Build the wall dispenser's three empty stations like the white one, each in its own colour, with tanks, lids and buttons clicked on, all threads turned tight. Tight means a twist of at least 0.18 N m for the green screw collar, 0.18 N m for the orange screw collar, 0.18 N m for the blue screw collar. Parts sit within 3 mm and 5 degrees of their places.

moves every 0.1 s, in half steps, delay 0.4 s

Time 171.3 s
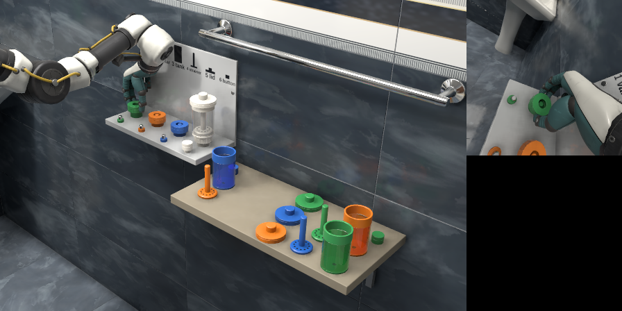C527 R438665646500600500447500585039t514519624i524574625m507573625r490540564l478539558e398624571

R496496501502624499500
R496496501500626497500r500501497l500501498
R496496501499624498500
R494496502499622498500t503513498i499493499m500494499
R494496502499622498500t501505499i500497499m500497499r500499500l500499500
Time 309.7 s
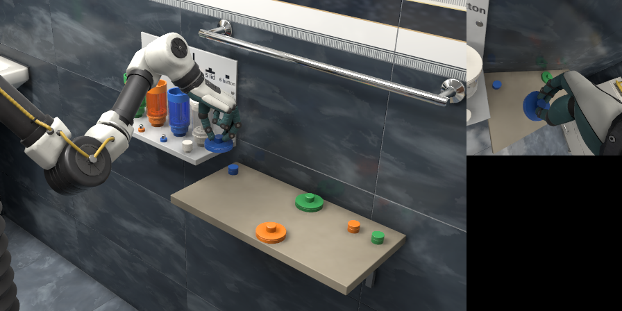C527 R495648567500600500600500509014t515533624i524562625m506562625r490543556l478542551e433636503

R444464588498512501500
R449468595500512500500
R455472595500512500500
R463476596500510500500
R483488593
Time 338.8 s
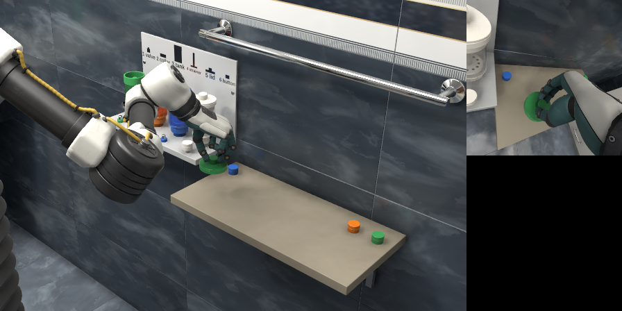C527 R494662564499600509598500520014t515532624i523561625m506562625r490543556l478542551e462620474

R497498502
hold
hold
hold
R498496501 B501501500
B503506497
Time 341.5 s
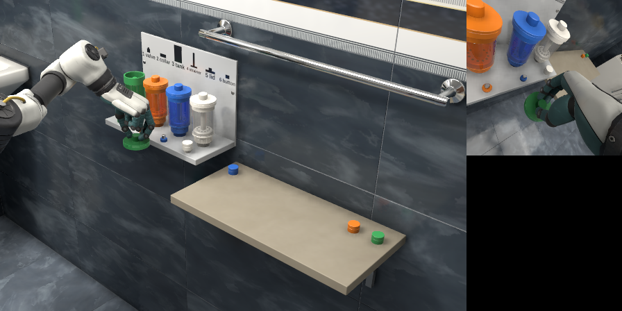C527 R445662593501600509600500494014t515533624i524561625m505562625r490543556l478542551e391620513

hold
R494494505500500500500
hold
hold
R500498500
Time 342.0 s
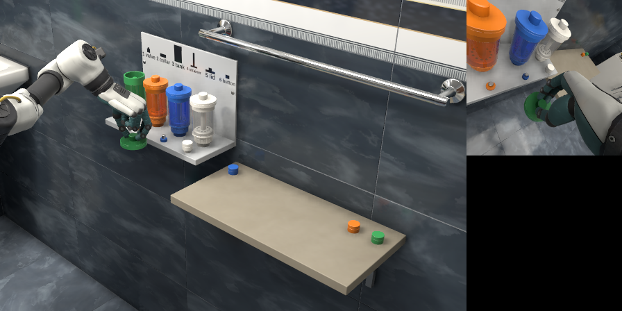C527 R444662593501600509600500494014t515533624i524561625m505562625r490543556l478542551e389620515

hold
hold
hold
R493474518500492500500
R490452536500484500500
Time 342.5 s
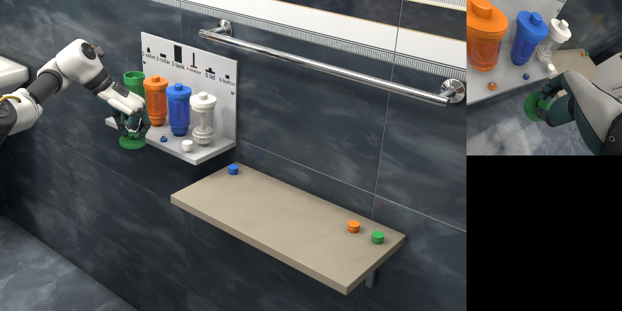C527 R444662593501600509600500494014t515533624i524561625m505562625r490543556l478542551e389620515

R487430555500480500500
R484424571500478500500
R481422580500482500500
R479424587500486500500
R477428591501488502500
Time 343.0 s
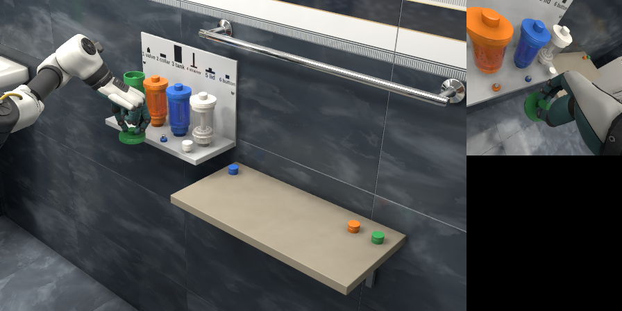C527 R443659595500600509600500497014t515533624i524561625m505562625r490543556l478542551e390619516

R476430594500490500500
R479436591500492500500
R483446593500492500500
R495474592500494500500
R504500590500494500500
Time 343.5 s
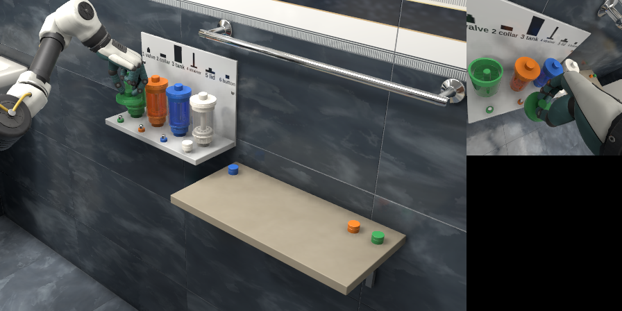C527 R439640616498600509599501513014t515533624i524561625m505562625r490543556l478542551e385633545

R506518574
R505522549
R503514523
R500504507
hold
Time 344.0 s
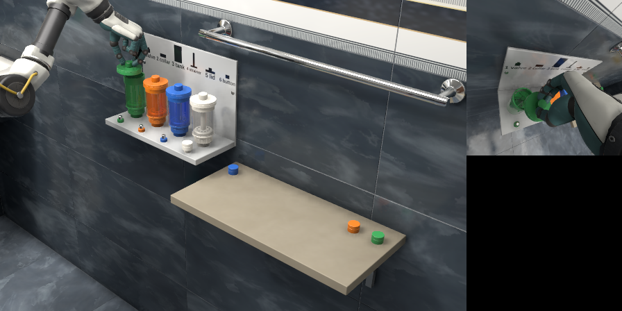C527 R437631639496600509598502519014t515533624i524561625m505562625r490543556l478542551e376632580

hold
hold
hold
R498496497
hold
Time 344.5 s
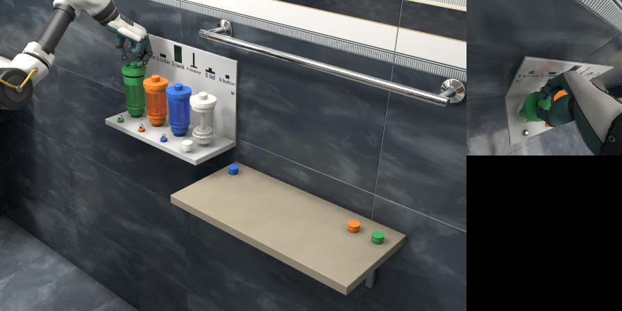C527 R438635646497600509598502520014t515533624i524561625m505562625r490543556l478542551e373631585

hold
R496496498
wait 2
R497502500i499496499m501492496
R497510500501500502500
R496514498
R498512497
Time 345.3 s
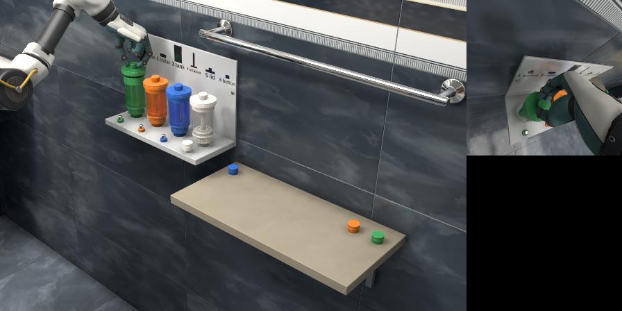C527 R438635645497600509598501520014t515533624i524561625m505562625r490543556l478542551e373631585

R499506498
hold
hold
hold
R497492500t500506498i499498499m500496498
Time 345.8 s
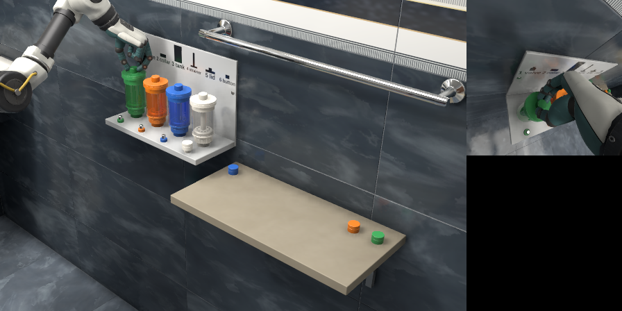C527 R438638645496599509598502520014t515532624i524561625m507562625r490543556l478542551e373632583

R497490500t501500500i500499500m500499500
R497490500t500498500i500502500m500502500
Rt500496500i500505500m500504500
Rm500505500
R497494500t500497500m500503500
R503484500t500498500i500502500r500498504l500499504
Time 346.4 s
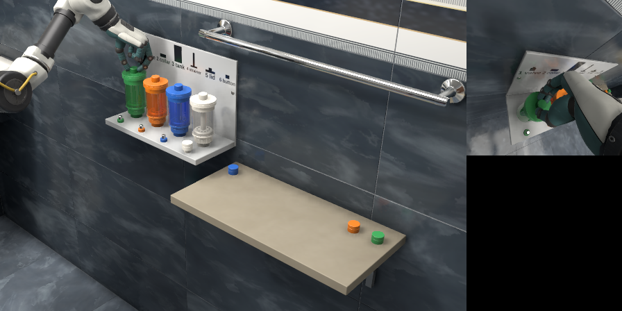C527 R438638645496599509598502520015t515531624i524561625m507562624r490543556l478542551e373632583

R508476501t500498500i500502500m500501500r500499504l500499503
R520478503r500498507l501498506
R528490504l500500503
R522500503r500500504l500500503
R508506501r500500502l500500502
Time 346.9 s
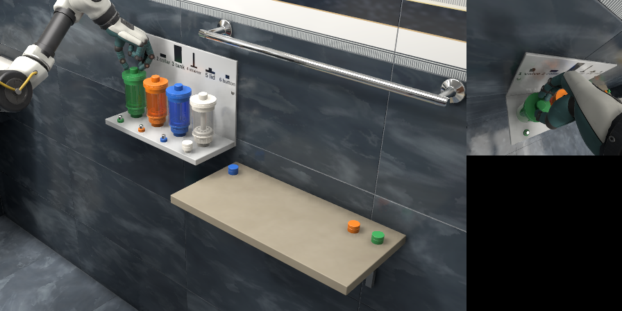C527 R438637646496599509598502520024t515527624i524566625m507567625r490542557l478541551e373632584

R497512500r500500502
R494516499
R494522499l500500501
R496530501t500499501r500500501
Rt500498501
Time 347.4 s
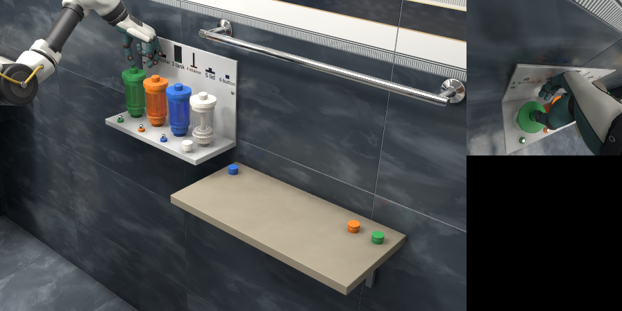C527 R443635646496599509598502520027t515526624i524568625m507568625r490541564l478540557e376629585

R498530501l501499501
Rt500497502
Rt500496502
hold
R497516500
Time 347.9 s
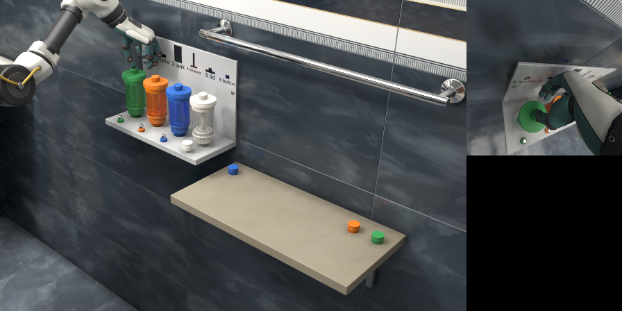C527 R443636646496599510598501520025t515528623i524568625m507568625r490541566l478540559e376629584

R497494500
R497478500t500496501
R496470501t499496501
R492470486t500497500i500504501m499504501
R489480463t500498499
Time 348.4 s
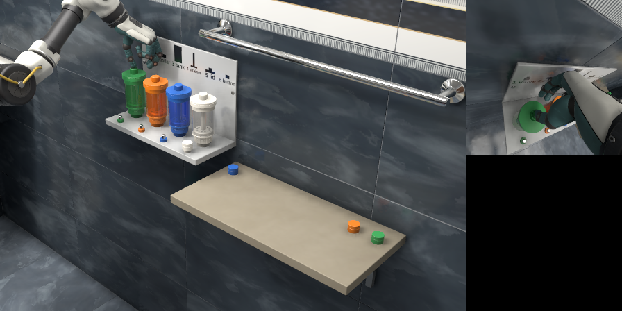C527 R443636646495599510598502520026t515527624i524568625m507568625r490541566l479539560e376629585

R490492432499502498500t500499499
R494500406t500500499i500501500m500501500
R497508391499504498500
R499514387500504497500
R510522394499506498500
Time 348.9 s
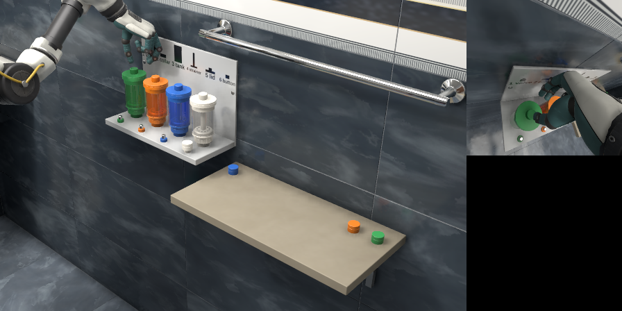C527 R443632644496599509598502520034t515522625i524571626m506571625r490541566l479539560e378628583

R528534405500508500500
R545544415500510500500
R553552421500510500500
R552562430500508500500
R547574439500508500500
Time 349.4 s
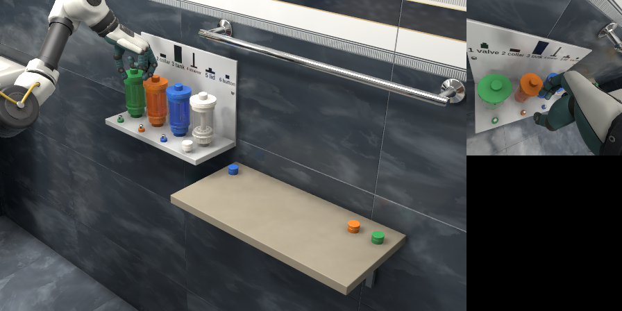C527 R443635618498600509599500516035t515522624i524572626m506572625r490541566l479539560e387631550

R533574457
R517568477
R504548492499500498500
R499524498
hold
